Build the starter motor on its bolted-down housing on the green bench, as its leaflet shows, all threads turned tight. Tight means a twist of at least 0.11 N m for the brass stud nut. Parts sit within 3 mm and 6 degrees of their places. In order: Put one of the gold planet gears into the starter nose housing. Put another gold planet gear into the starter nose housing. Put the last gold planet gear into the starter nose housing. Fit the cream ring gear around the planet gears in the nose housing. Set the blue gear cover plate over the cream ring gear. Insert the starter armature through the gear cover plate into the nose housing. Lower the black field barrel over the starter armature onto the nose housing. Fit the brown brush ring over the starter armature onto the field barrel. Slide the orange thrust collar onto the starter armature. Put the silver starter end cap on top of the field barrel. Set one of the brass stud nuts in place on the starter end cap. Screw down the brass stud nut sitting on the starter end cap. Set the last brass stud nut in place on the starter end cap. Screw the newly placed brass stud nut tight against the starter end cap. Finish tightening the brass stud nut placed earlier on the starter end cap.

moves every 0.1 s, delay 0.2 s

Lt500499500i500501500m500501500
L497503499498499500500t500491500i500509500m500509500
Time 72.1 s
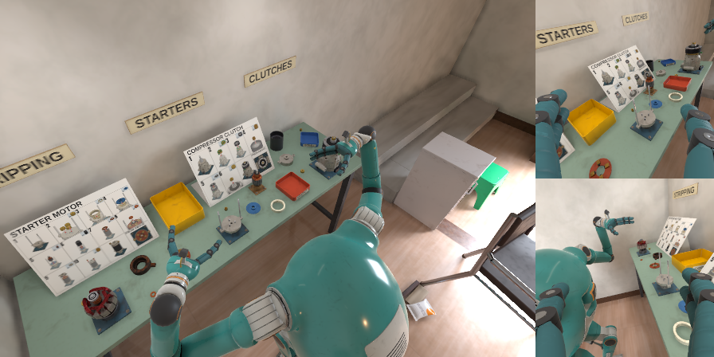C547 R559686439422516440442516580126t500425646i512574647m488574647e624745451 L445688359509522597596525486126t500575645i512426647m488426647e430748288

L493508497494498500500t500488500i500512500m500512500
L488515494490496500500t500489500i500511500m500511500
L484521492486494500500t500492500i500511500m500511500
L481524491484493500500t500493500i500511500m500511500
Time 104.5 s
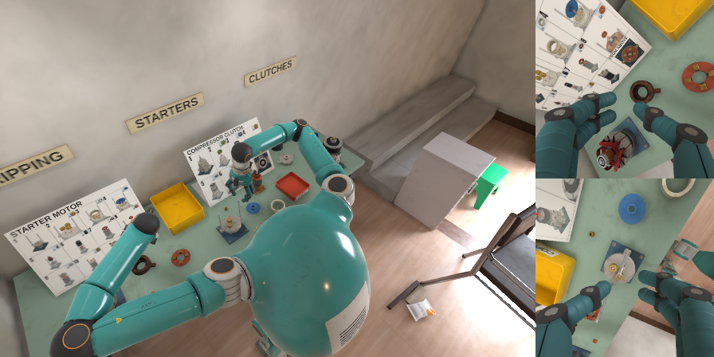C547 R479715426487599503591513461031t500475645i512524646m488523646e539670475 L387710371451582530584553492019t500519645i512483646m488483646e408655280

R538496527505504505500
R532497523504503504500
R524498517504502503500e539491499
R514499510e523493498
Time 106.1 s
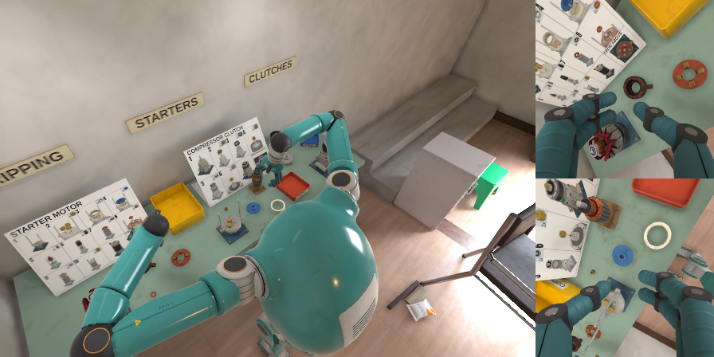C547 R502713443478597512589525462031t500475645i512524646m488523646e571667485 L396710367449582527585553498019t500519645i512483646m488483646e423655277

B491465529
B491465529
B492466528
B492468526
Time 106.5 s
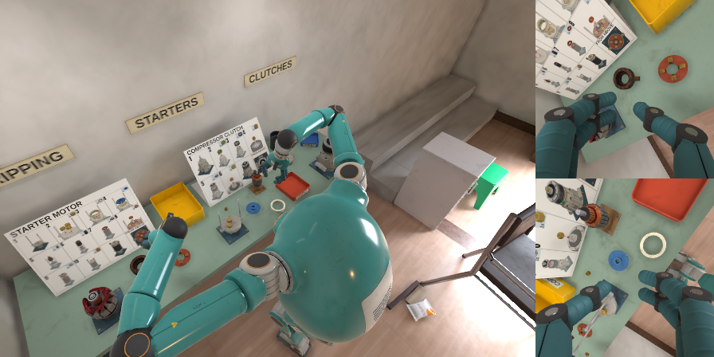C547 R508713447477597510592525470031t500475645i512524646m488523646e572667495 L409710363447582522584553505019t500519645i512483646m488483646e443655275

B493471524
B494476521
B495481517
B496486512
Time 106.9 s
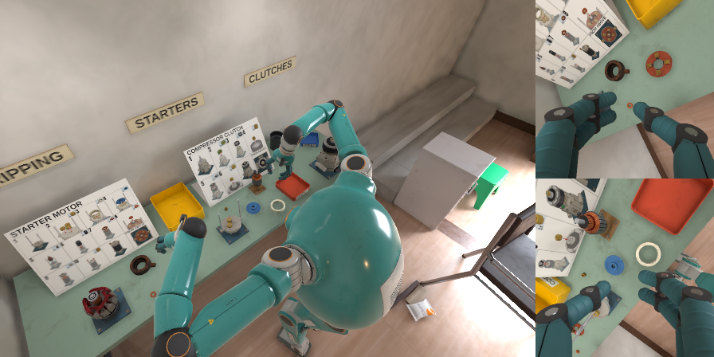C547 R513713452476597508594525477031t500475645i512524646m488523646e573667504 L420710360445582518584554511019t500519645i512483646m488483646e460655275

B498491507
hold
hold
hold
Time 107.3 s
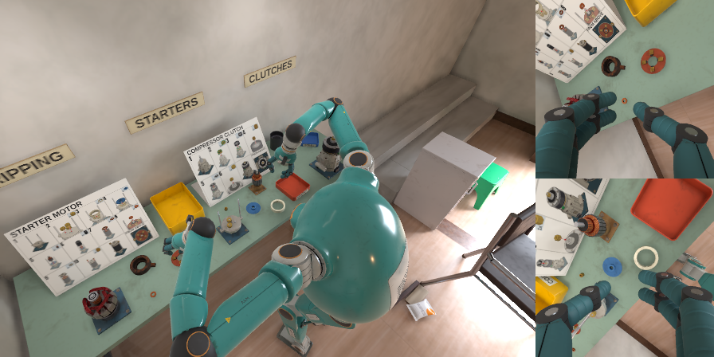C547 R514713454476597507595525480031t500475645i512524646m488523646e573667507 L424710359445582516583554513019t500519645i512483646m488483646e466655276

hold
hold
hold
hold
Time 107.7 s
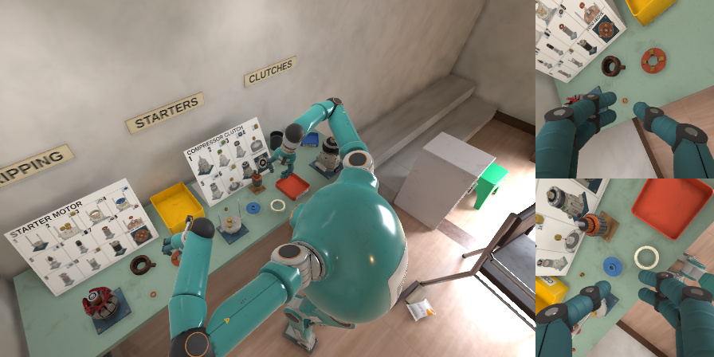C547 R514713453476597508595525480031t500475645i512524646m488523646e573667507 L423710359445582517583553513019t500519645i512483646m488483646e466655276

R506497508501501500500
R514494517502502499500
R523491527502503499500
R528489534503504499500
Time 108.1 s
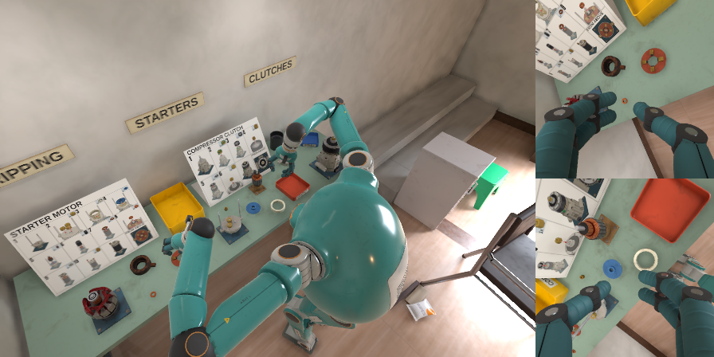C547 R517712457477597509594525479031t500475645i512524646m488523646e578666508 L423710359445582517584553513019t500519645i512483646m488483646e466655276

R531488538504504499500
R532487539504504498500
R532488539504505498500
R532489539505505499500
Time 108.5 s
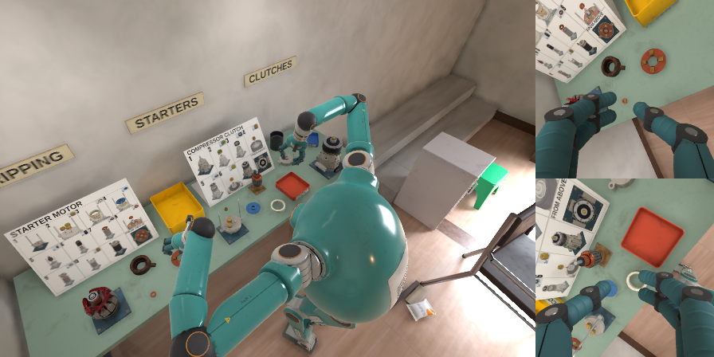C547 R530706473479597515593524474031t500475645i512524646m488523646e604660505 L423710359445582517584553513019t500519645i512483646m488483646e466655276

R532490539506504499500
R532491539506504499500
R532493540507505499500e542484467
R532494540509505499500e536488467
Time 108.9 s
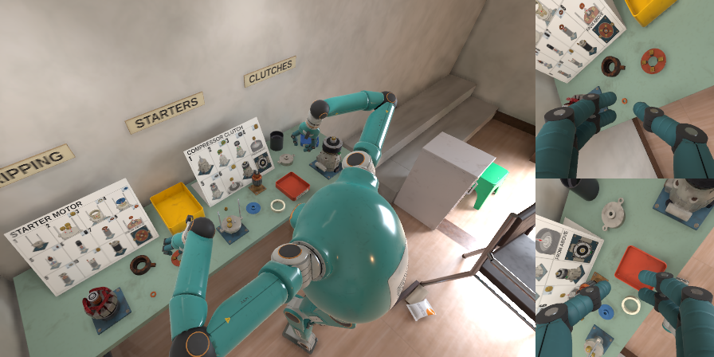C547 R544702490482595524592525470031t500475645i512524646m488523646e628651492 L423710359445582517583553513019t500519645i512483646m488483646e466655276

R532496539509505500500e532489466
R533499539509505500500e528490467
R533500540508505500500e523492471
R533503540505505499500e516495477
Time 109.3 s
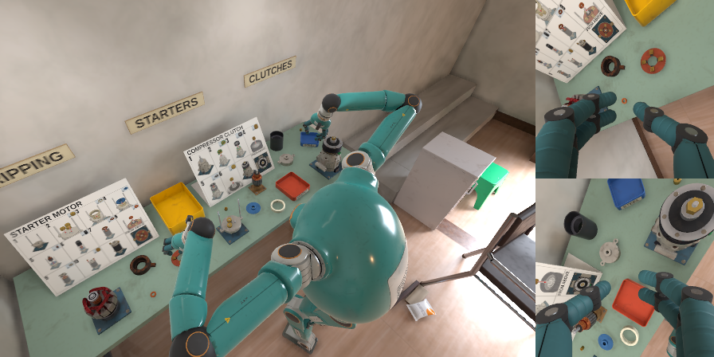C547 R559700508484591538590529467031t500475645i512524646m488523646e642646477 L423710359445582517583553513019t500519645i512483646m488483646e466655276

R533504541501504498500e511497483
R532505541497504498500e506499491
R532506541493504498500e501501500
R532507541490504498500e496503508
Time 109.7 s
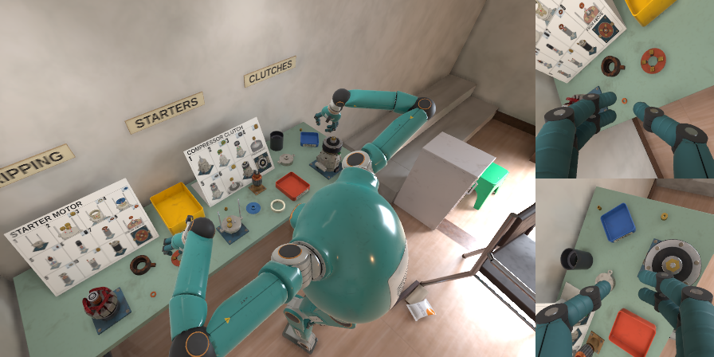C547 R573702525488591540588528461031t500475645i512524646m488523646e647644469 L423710359445582517584553513019t500519645i512483646m488483646e466655276

R532508541488504497500e491505516
R531509541486504497500e485507523
R531509542485504497500e480509528
R531511541484504496500
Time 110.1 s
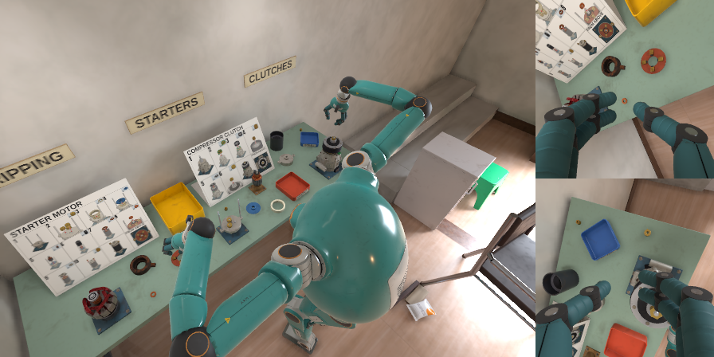C547 R590706545494598520586515451031t500475645i512524646m488523646e643647476 L423710359445582517584553513019t500519645i512483646m488483646e466655276

R529518537486504496500
R524528531489503496500
R514539519494502497500
R505548507498501499500
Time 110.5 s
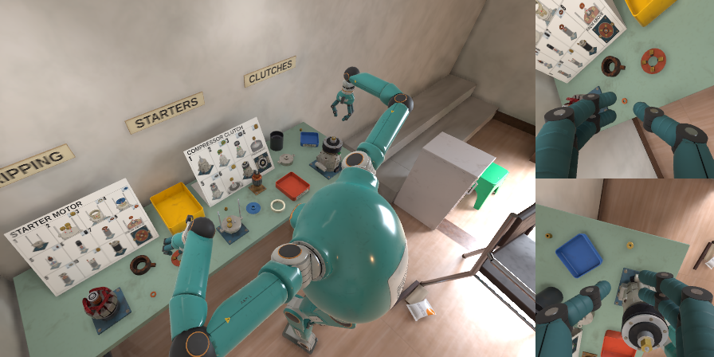C547 R601714559499600502584502445031t500475645i512524646m488523646e632652490 L423710359445582517583553513019t500519645i512483646m488483646e466655276

R502552501
R501552500
R500551500
R500549500
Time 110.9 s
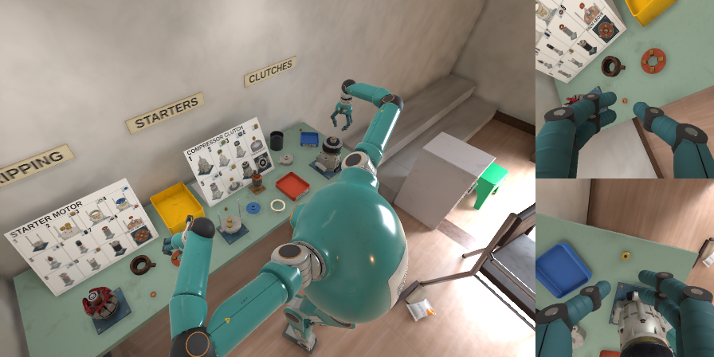C547 R602736560500600499583500444031t500475645i512524646m488523646e628656494 L423710359445582517583553513019t500519645i512483646m488483646e466655276

R500539500
R500527500
R500514500
hold
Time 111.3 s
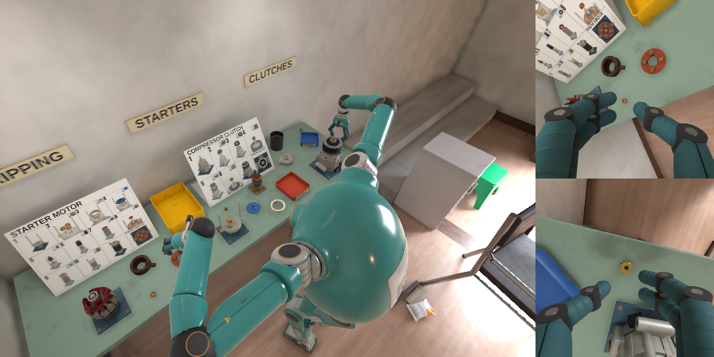C547 R602753560500600499583500444031t500475645i512524646m488523646e625661498 L423710359445582517583553513019t500519645i512483646m488483646e466655276

hold
hold
hold
R500509500
R501518500
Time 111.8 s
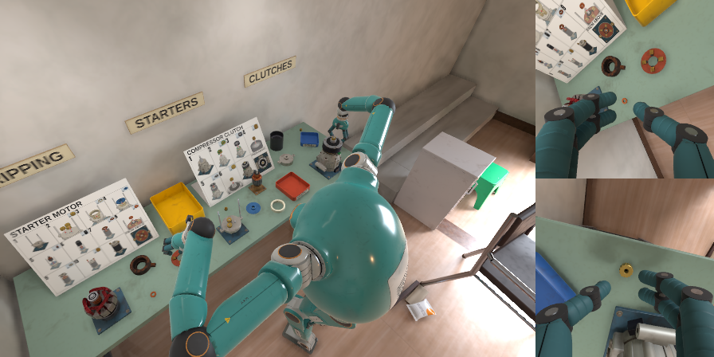C547 R602754560499600500583500444031t500475645i512524646m488523646e624662498 L423710359445582516583553513019t500519645i512483646m488483646e466655276

R501524500
R501525500
R500520500
R501513500
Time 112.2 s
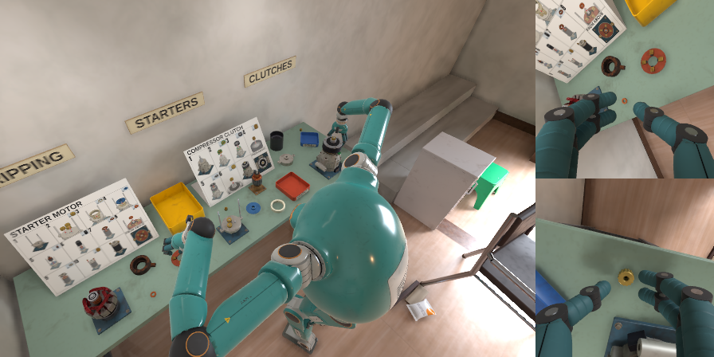C547 R603764560499600499583500444031t500475645i512524646m488523646e622666500 L423710359445582517584553513019t500519645i512483646m488483646e466655276

R500506500
R500502500
Rt500508500i500492500m500492500
Rt500512500i500489500m500488500
Ri500489500
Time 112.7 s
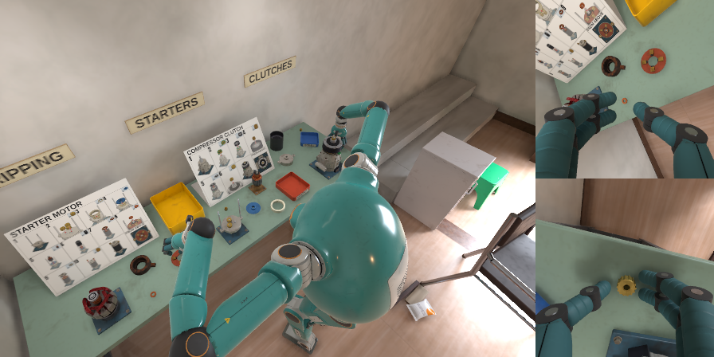C547 R603767560499600500583500444031t500475645i512524646m488523646e621667501 L423710359445582517583553513019t500519645i512483646m488483646e466655276

Rt500505498i500497499m500496499
R501502499t500508497i500494498m500494498
Rt500512494i500492496m500491496
Ri500492497
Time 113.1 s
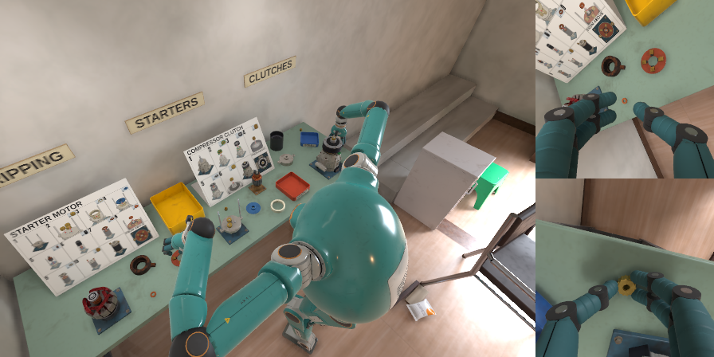C547 R603767560499600500583501444013t500484645i512515646m488514646e621667501 L423710359445582516584553513019t500519645i512483646m488483646e466655276

Rt500511496m500491497
hold
hold
R500495500 L500500505501500500500
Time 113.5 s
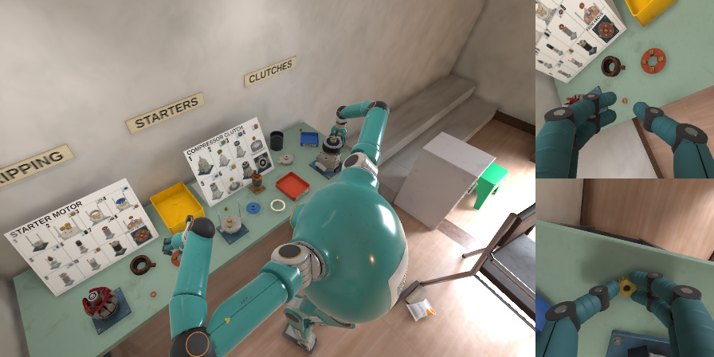C547 R603767560499600500583500444010t500486644i512513645m488514646e621667501 L423710359445582517584553513019t500519645i512483646m488483646e466655276

R500487500 L499500510
R500476501
R499467500 L500500502
R500457500
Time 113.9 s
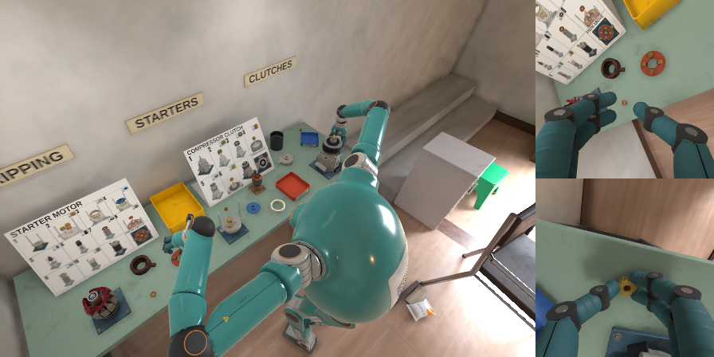C547 R603763560500600500583500444010t500486645i512513645m488514646e623665500 L423710362445582517584553514019t500519645i512483646m488483646e464656278

R500449500
R499446500 L500501500
R500446500
R500447499e510492491
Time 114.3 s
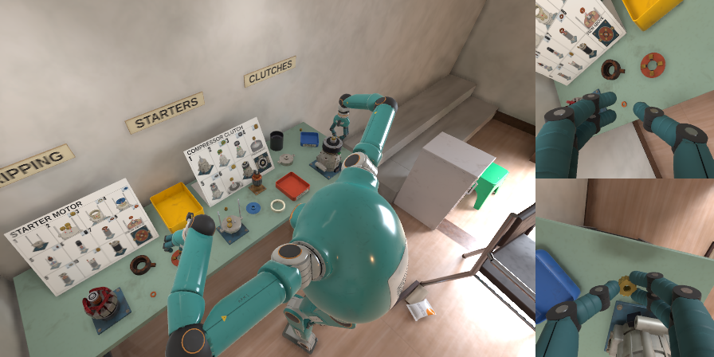C547 R603740560499600500583500444010t500486645i512513645m488514646e627657495 L423710362445582517583553514019t500519645i512483646m488483646e463656278

R497448497501501500500
R487455487504501501500
R478464475507502502500
R471473467510503503500
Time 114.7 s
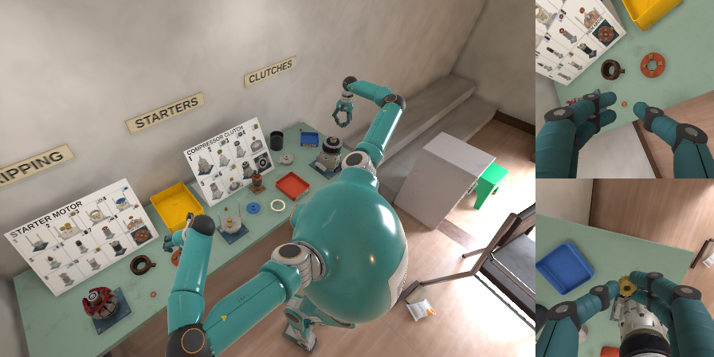C547 R601720559499600502583502444010t500486645i512513645m488514646e633652489 L423710362445582517583553514019t500519645i512483646m488483646e463656278

R467480463511503504500
R465484461511503504500e517491478
R465485461511503504500e514494482
R465486461509503505500e509496487
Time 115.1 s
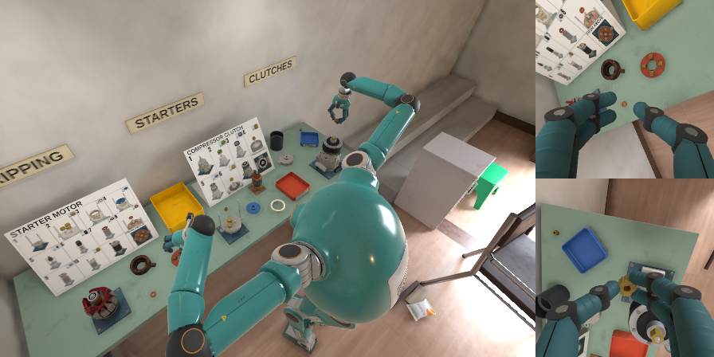C547 R588709545495598517580514442010t500486645i512513645m488514646e641647478 L423710362445582517583553514019t500519645i512483646m488483646e463656278

R465487461507503506500e504497493
R464490461505503506500e500499499
R464491461503503506500e496501505
R464494461501503505500
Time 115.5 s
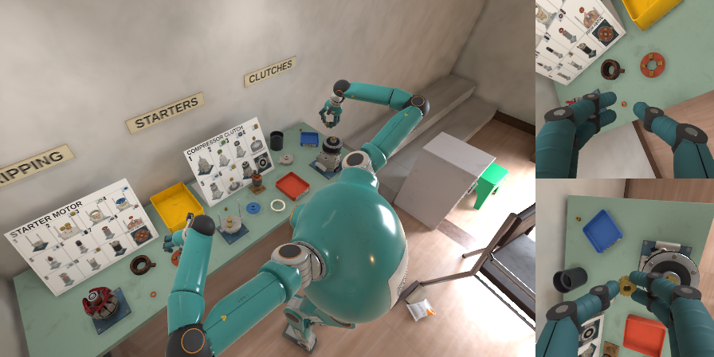C547 R572703528490594531576528441010t500486645i512513645m488514646e643645475 L423710362445582517583553514019t500519645i512483646m488483646e463656278

R463495461500503505500i500493498m500490496
R463497461498502506500
R464498461496502506500
R464499461495502506500
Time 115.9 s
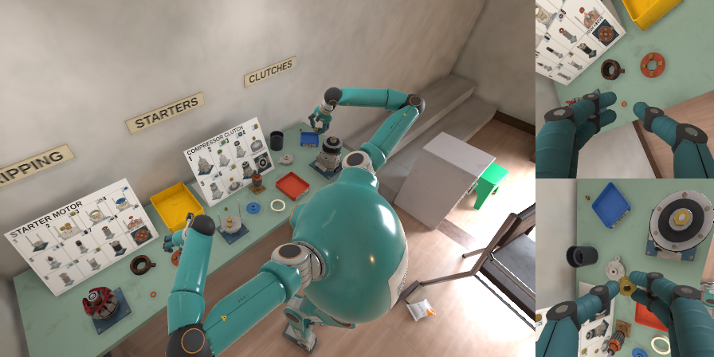C547 R555700511484593534571535439010t500486645i512513646m488514646e638647482 L423710362445582517583553514019t500519645i512483646m488483646e463656278

R464500461494502506500
R463500461494502506500
R463500461494502506500
R463500461494502506500e449515526
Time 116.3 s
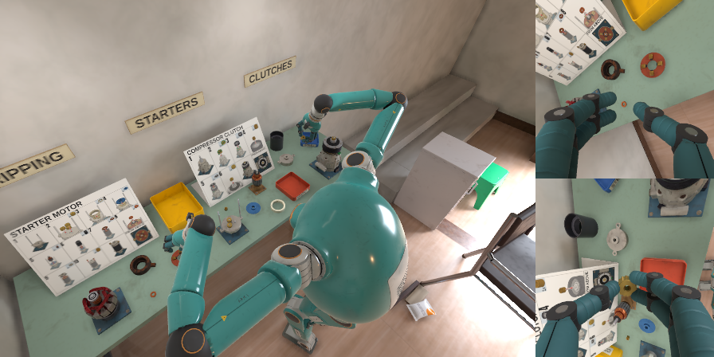C547 R539700494477593528566536434010t500486645i512513646m488514646e623653496 L423710362445582517583553514019t500519645i512483646m488483646e463656278

R464500461494502506500e444513520
R464500461494502505500e441513516
R464501461494502504500
R463502461495502504500
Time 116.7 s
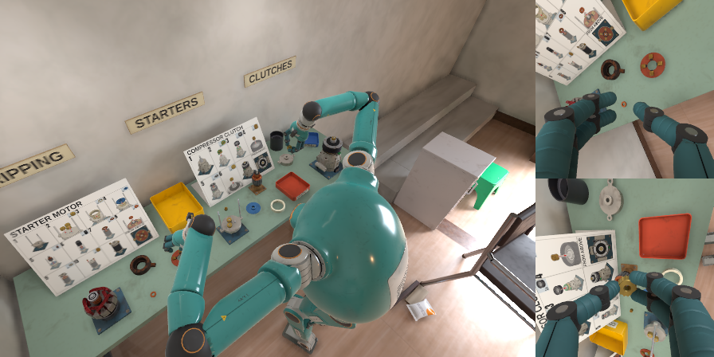C547 R523700477470593521561536429010t500486645i512513646m488514646e598660506 L423710362445582517583553514019t500519645i512483646m488483646e463656278

R463502461495502502500
R463503461495503500500
R463505461495503498500
R463507461495503496500
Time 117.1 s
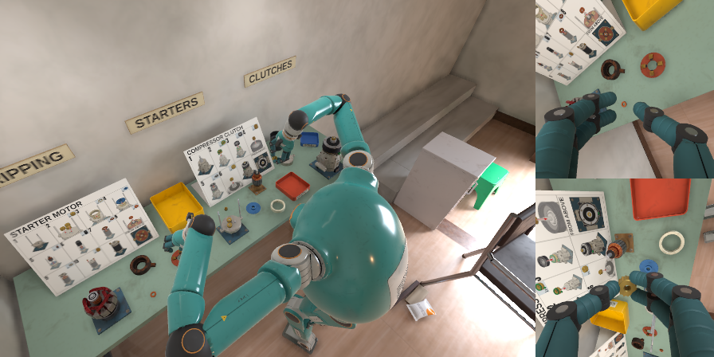C547 R507701460467593515557532424010t500486645i512513646m488514646e569663506 L423710362445582517583553514019t500519645i512483646m488483646e463657278

R463508461496503495500e444500474
R463509461497503493500e448495469
R464509461497503490500e452489464
R464511461497503488500e453493459
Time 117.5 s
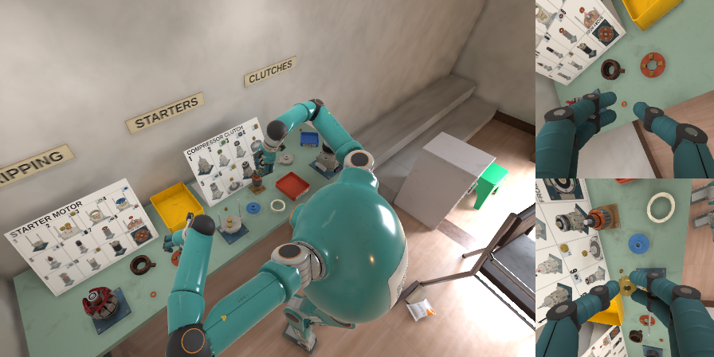C547 R490704443474596510555523420010t500486645i512513646m488514646e543663495 L423710362445582517583553514019t500519645i512483646m488483646e463656278

R463511462498504488500e456498456
R465514464498504489500e460506455
R469515467498503490500e467508457
R479517478499502494500
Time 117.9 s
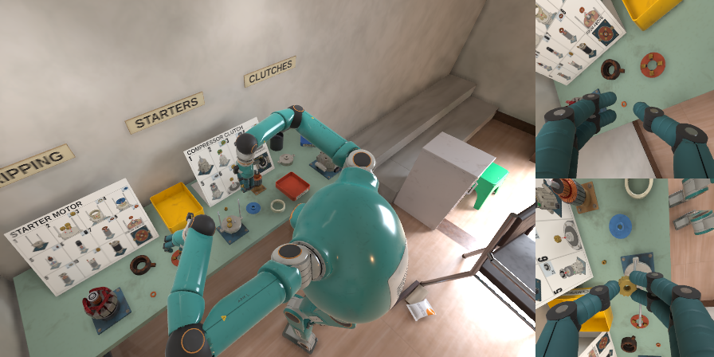C547 R474709426493599508553510416010t500486645i512513646m488514646e523662476 L423710362445582517583553514019t500519645i512483646m488483646e463656278

R489517490500501497500
R496511497
hold
hold
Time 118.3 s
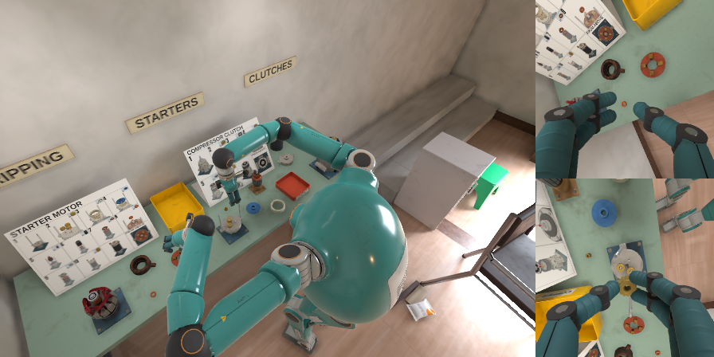C547 R466716418503600507551504414010t500486645i512513646m488514646e516666467 L423710362445582517583553514019t500519645i512483646m488483646e463656278

hold
R500511501
R500523501
R500537500
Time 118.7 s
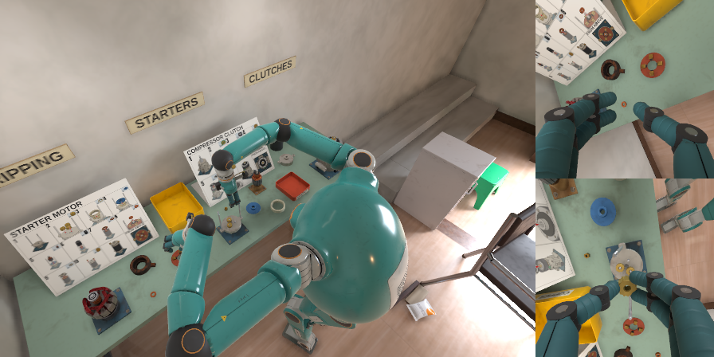C547 R466716418502600506551504414010t500486645i512513646m488514646e516667467 L423710362445582517583553514019t500519645i512483646m488483646e463656278

R500546500
R500549500
R500546500
R500536500
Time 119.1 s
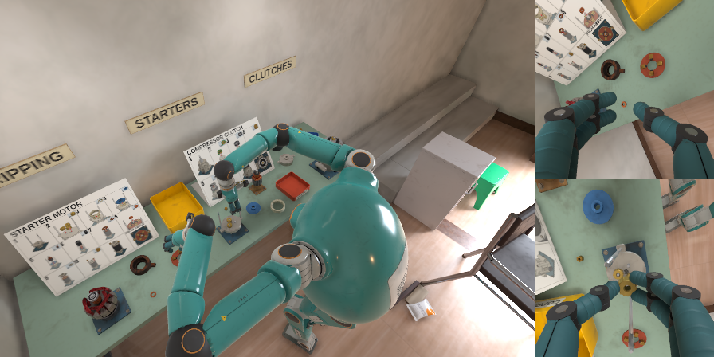C547 R466734418502600506551504414010t500486645i512513646m488514646e516677468 L423710362445582517584553514019t500519645i512483646m488483646e463656278

R500525500
R500512500
hold
hold
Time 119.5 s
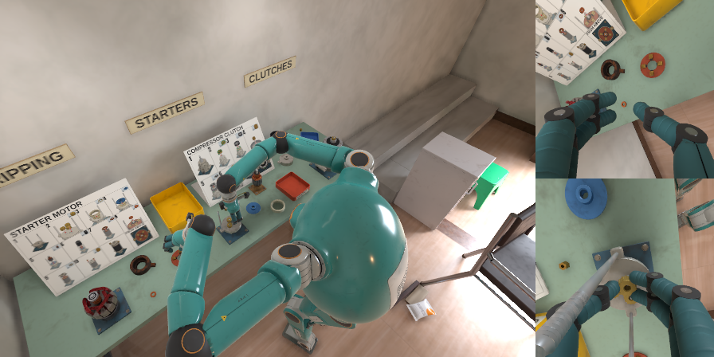C547 R466748418502600506551504414010t500486645i512513646m488514646e516683468 L423710362445582517583553514019t500519645i512483646m488483646e463656278

R500500500 L500500500
R500501499
R500502499
R500503500
R500504500
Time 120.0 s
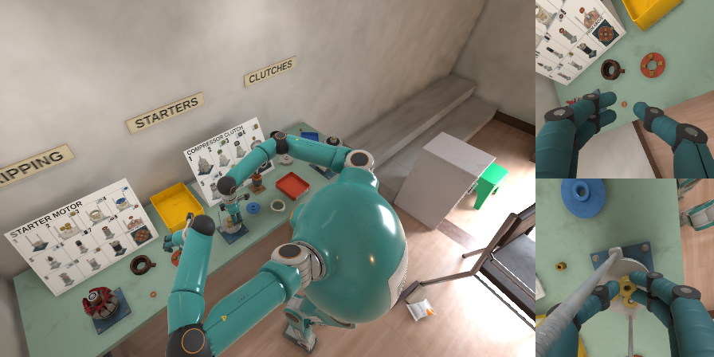C547 R466748418502600506551504414010t500486645i512513646m488514646e516684468 L423710362445582517583553514019t500519645i512483646m488483646e463656278

R500505500
R500505501
R500505501
R500505500
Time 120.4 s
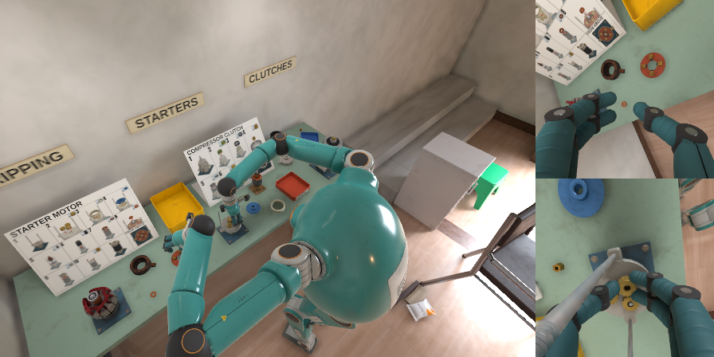C547 R466750418502600506551504414010t500486645i512513646m488514646e516685468 L423710362445582517583553514019t500519645i512483646m488483646e463656278

R500505500
R500504500
R500503500
hold
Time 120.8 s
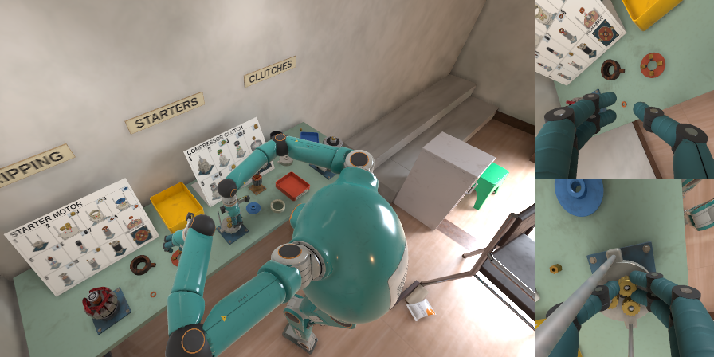C547 R466752418502600506551504414010t500486645i512513646m488514646e516686468 L423710362445582517583553514019t500519645i512483646m488483646e463656278

hold
R500500500
hold
hold
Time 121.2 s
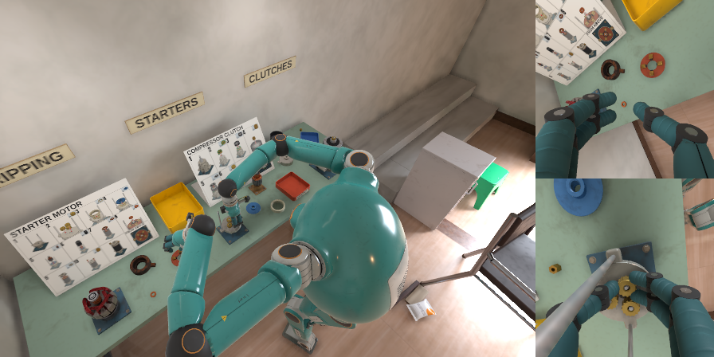C547 R466752418502600506551504414010t500486645i512513646m488513645e516686468 L423710362445582517583553514019t500519645i512483646m488483646e463656278

hold
R500500500
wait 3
R500502500t500507497i500495498m500493498
Rt500502499i500499499m500498499 L499500500
R500497501t500499500i500501500m500501500
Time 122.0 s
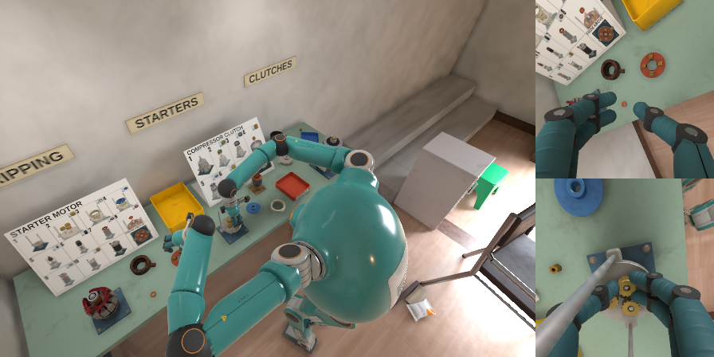C547 R466752418502600506551504414010t500486645i512513646m488514646e516686468 L423710362445582517583553514019t500519645i512483646m488483646e463656278

R500489501t500498500i500503500m500503500
R500477500
R500467500
R500457500t500499500i500501500
